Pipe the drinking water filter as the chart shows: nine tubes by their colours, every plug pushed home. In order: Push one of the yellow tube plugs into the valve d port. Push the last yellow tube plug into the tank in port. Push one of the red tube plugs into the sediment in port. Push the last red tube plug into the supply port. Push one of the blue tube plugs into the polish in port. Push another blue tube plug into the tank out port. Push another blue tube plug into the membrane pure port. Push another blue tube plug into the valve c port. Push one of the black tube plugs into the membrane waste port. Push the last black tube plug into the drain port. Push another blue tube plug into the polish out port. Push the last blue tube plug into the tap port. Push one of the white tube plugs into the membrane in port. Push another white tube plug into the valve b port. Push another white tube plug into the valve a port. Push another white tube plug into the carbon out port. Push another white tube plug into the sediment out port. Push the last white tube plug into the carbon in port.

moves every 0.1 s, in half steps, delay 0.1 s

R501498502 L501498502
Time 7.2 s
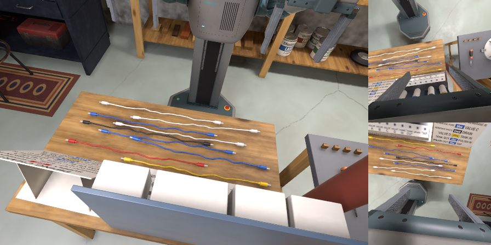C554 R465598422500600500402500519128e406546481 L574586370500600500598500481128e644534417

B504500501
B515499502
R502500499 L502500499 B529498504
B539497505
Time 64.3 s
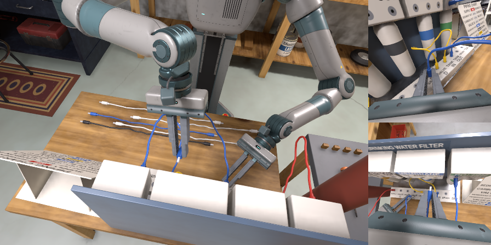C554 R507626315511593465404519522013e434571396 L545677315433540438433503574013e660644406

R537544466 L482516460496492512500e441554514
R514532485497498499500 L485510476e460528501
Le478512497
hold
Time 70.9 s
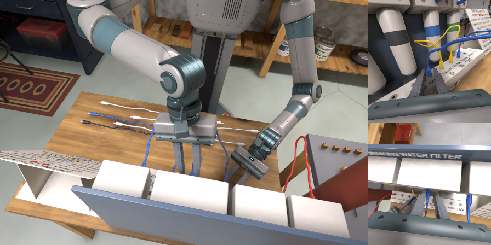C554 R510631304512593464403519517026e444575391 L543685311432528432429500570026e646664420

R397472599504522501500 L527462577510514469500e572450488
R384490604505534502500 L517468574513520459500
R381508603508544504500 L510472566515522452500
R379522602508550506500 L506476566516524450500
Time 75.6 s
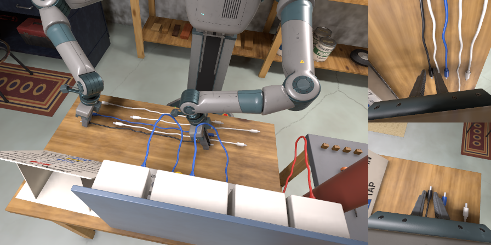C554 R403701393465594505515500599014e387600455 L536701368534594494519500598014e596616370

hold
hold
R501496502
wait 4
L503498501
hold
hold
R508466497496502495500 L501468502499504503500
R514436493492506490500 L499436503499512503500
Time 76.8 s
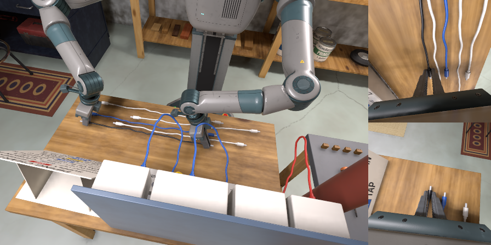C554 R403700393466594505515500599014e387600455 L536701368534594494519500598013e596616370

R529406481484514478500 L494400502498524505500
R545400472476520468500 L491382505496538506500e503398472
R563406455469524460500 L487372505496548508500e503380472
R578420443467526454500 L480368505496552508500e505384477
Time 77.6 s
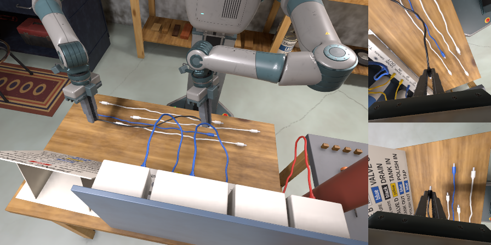C554 R423675377503597478543519589014e382591465 L530661368518595475563509577013e599587363

R601478418465526453500e505518490 L441382476494554508500
R601484418465526453500 L439388460494554508500
R603490420465526453500 L441398440494554508500
R603494420465526453500 L445408422495556510500
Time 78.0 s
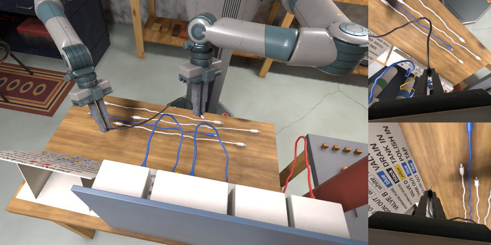C554 R440671362524587457562521576014e383594464 L519641364504595469584514553013e598573363

R606498421465528453500 L452422404493556511500
R604500421465528455500 L456436392493556511500
R607504423463526456500 L460452385493554511500
R604508421463526456500 L464464377493554511500
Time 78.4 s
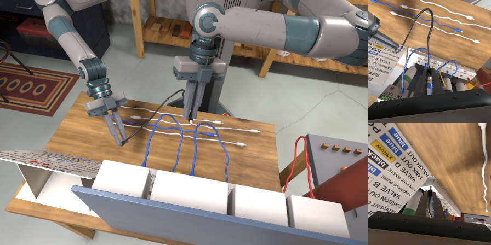C554 R457671347536567435578516560014e386604460 L510628347488594468596520521013e603566363

R601514420463526454500 L466480372491552511500
R598518417465526455500 L466496372491550511500
R589524416472522463500 L471518381493538509500
R579528416479518476500e631660480 L475536397496524506500
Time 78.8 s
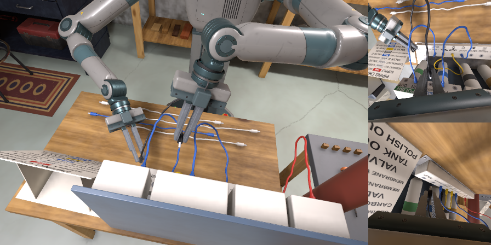C554 R475673332540542419589504546014e397630457 L503625325472592471596526490013e605569363

R559530427487512488500e614618475 L483548426
R540532444e589578475 L491548455
R520520467e550538480 L497534480
R511510488e525516487
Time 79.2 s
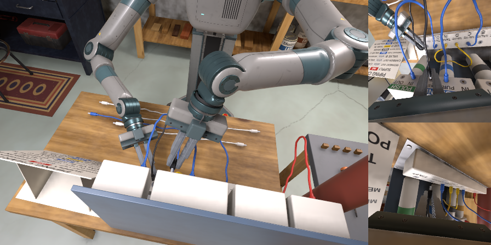C554 R484678320538533413592500540014e416651453 L500632311469591473595527483013e600575363

Re510504492
hold
hold
hold
hold
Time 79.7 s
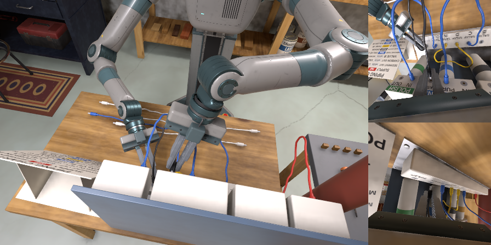C554 R484679319538533413592500540014e419653452 L500634311469591472595527483013e600576363

R502508499 L498498494
R500520500e511510496 L496500489499500498500
R500524500502500499500e515514499 L496500482
R501522502e515514501 L498500482
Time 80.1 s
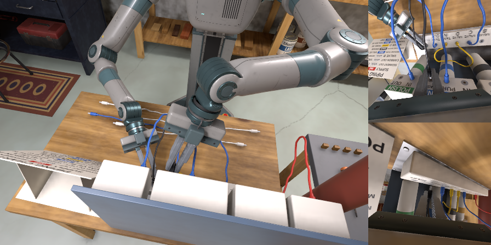C554 R484681318538533413592500540014e419654452 L499634310469591472595527483013e598577363

R503518501e515512501 L498496482498498501500
R501520504501500502500e515512501 L499496484496498501500
R501526502503500503500e515512499 L498498477
R501532502506500504500e514510497 L497498473494498502500
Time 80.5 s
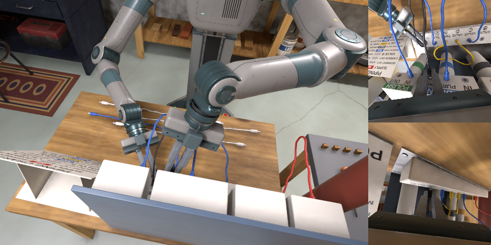C554 R484684318538532413592500540014e422657453 L499634307470591472595526484013e596577363

R501534502508500504500e511508496 L497498473494498502500
R501540504510500503500e511508496 L496498472
Re509506497
hold
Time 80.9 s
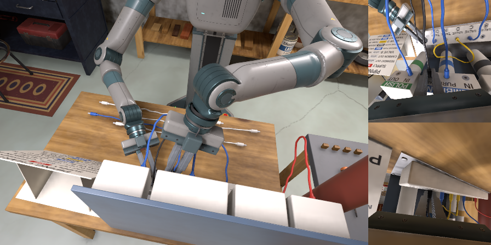C554 R484686318538533413592500540014e424658454 L498634305470591471595526484013e594577363

R501532504 L497498480492498503500
hold
hold
R501516502505500502500e504504501 L501498491496500501500
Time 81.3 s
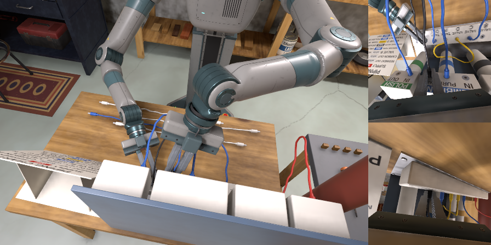C554 R484686318538533413592500540014e425659454 L498634305470591471595526484013e593577363

R503502501503500501512e508510506 L502498499501502502513
R502500499502500499500e508510506 L503498501
R502494499e506504500
L500500506498500501500
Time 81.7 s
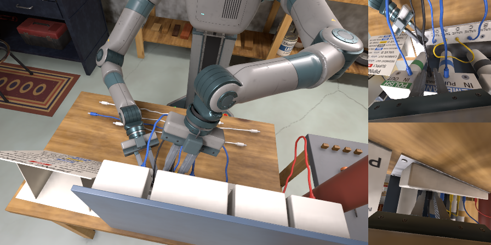C554 R484686318538533414592500540026e425660455 L498634304469591472595527483026e594577363

R501492508501500502500 L503496508
R489484529501498504500 L512478521
R474474553505496509500 L523458541500496500500
R455466577515488520500 L534450575501482497500
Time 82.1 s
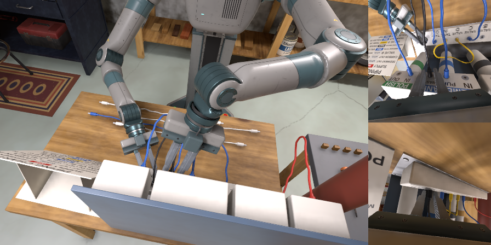C554 R483685320538534414591501541026e425660456 L499632306470591472595527483026e595576363

R442460590523482530500 L541458604502468495500
R425464596531476540500 L543476623506456492500
R416472599534474543500 L543492629507448491500
R410482599537472544500 L544506633507444491500
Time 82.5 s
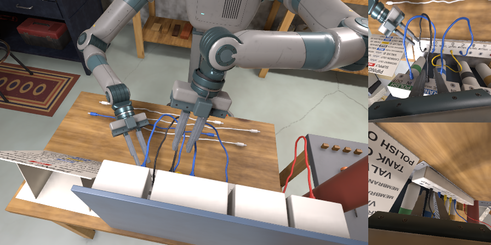C554 R473679336538552424586511550026e408647461 L506626323478592468597524502026e603569363

R408490602537472546500e417370505 L546518632507442491500
R411496603537470546500 L549536629507442489500
R411500603537470546500 L552552620509442489500
R409504604537472546500 L557574603509442489500
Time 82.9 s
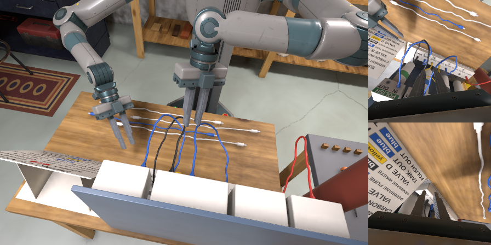C554 R457677353531576443572520567026e392624463 L513630346494594466591519536026e603566363

R408504602537472546500 L561592583509442490500
R408504602537472546500 L562606569507442491500
R408502600539472546500 L562612561507444491500
R406504601538472548500 L562612563507444489500
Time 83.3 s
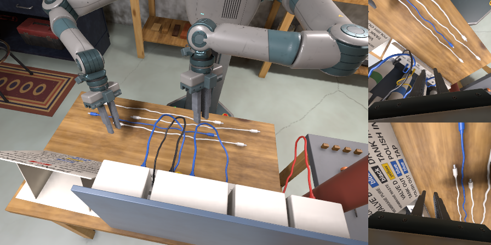C554 R441679371516593466554521582026e387612466 L524646360511595471574512566026e600574363

R406504601538472548500 L561612566507444489500e492574503
R405506599538474548500 L558610569507442491500e486548503
R404508597537474546500e496482499 L556608569506442492500e491548503
R408518594537474546500 L550610565506444492500
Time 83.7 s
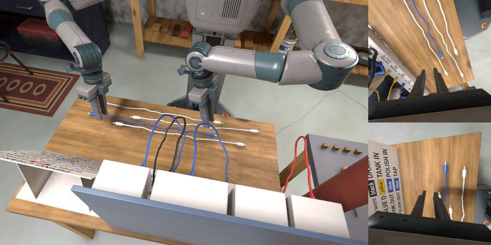C554 R424680388492599488534514593026e384606468 L534666371525595481547505588026e598586363

R412524588534476543500 L544606559506450492500
R431542570527480535500 L534598543504462494500
R450550551519486523500 L523582530503474497500
R474538528 L512552517
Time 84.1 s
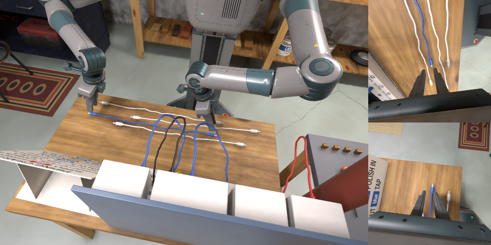C554 R410685403470595504519502598026e384605469 L541684380533594492521501598026e598598364

R490520514505498507500
R499504504
L503500501500500500500
R503496501500500500500
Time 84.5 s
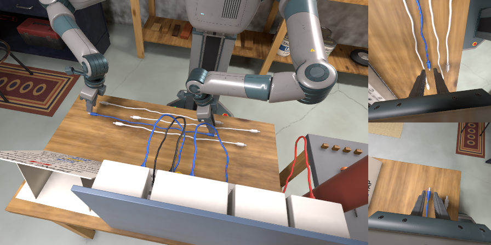C554 R408689405466594506517500598026e384607470 L542689381534594494517500599026e598603365

hold
R501502502 L501502502
R503526501 L501526504
R503552501500498500500 L502552506
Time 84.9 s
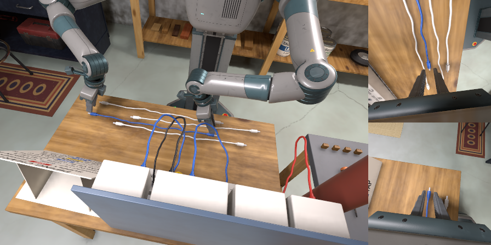C554 R408690405466594506517500599026e384607470 L542690381534594494517500599026e598603365

R504556499 L502558506
R503544501 L503544501
R502526499 L503528501
R503516503 L503516501
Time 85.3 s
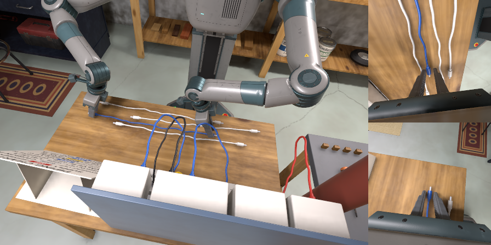C554 R408699405467594506516499599026e386611469 L542699382534594494517500599026e597608367

hold
hold
hold
R500498500498500501474 L503500501501500502474
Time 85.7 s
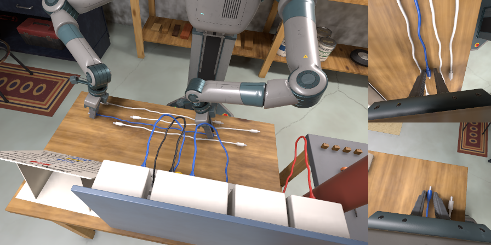C554 R408701405467594506516500599026e386612469 L542700382534594494517500599026e597610367

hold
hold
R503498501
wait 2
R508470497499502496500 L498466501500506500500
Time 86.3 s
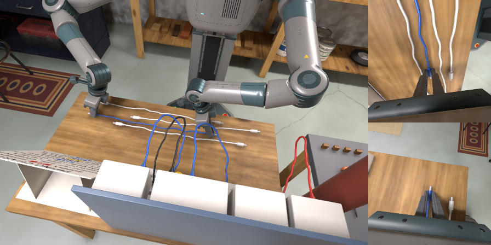C554 R408701405466594505516500599013e386612469 L542700382533594494517500599013e598610367

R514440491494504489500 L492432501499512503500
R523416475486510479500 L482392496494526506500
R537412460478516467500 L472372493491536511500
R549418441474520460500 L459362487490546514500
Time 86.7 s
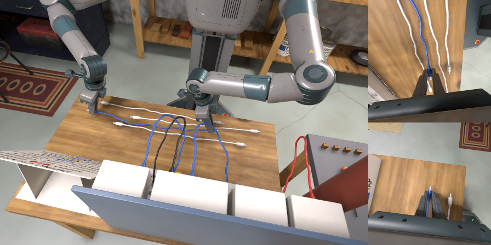C554 R410691402474596502520504598013e384608471 L540688381530595489527503596014e598604366

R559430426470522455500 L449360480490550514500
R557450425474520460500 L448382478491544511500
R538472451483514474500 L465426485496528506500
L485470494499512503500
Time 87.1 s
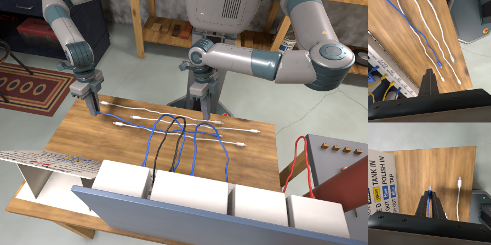C554 R419680390497599488534513593013e383603473 L531666378517596477552511585000e597587363

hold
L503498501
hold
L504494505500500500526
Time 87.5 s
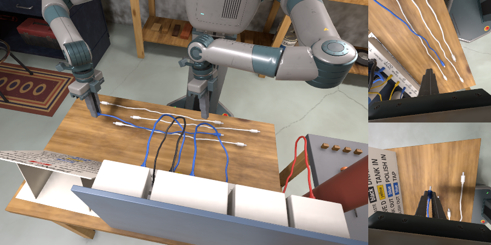C554 R421680388499599485536514592013e382603473 L530664377516596476554511583000e597584363

L508480512
L519474517500496500500
L540502518502484495500
L561542517506472492500
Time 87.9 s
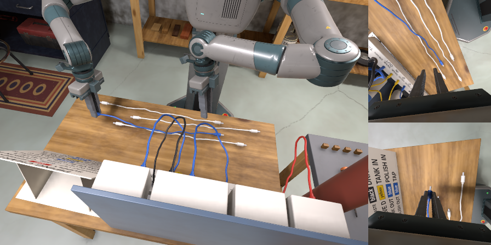C554 R420680388499599486536514592013e382603473 L531661379517596477553511584026e597582363

L574576510509462489500
L573590504509458489500
L563594504508458487500
L548592504507462489500
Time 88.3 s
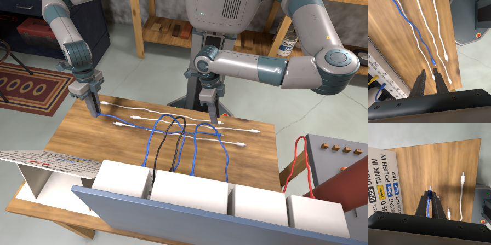C554 R420680388499599486536514592013e382603473 L543674380527595486534504594026e603590363

L531582504504474492500
L518566502502486495500
L507540502
L503518501500498500500
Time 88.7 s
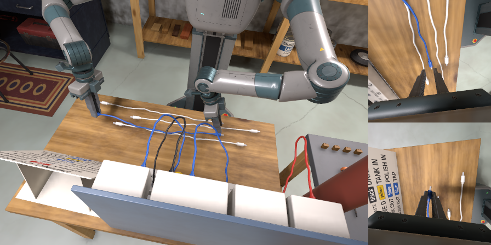C554 R420680388499599486536514592013e382603473 L548688381534594494519500598026e605601365

hold
hold
hold
L502526506500492500500
L503552508500484500500
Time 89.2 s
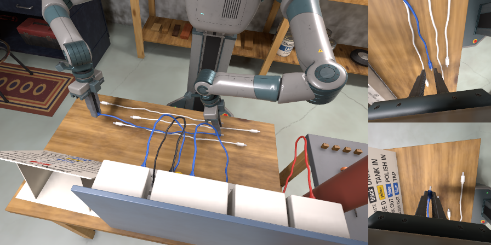C554 R420680388499599486536514592013e382603473 L548689381534594494518500598026e605602365

L503562508
L503546503
L501528504499498503500
L503516501
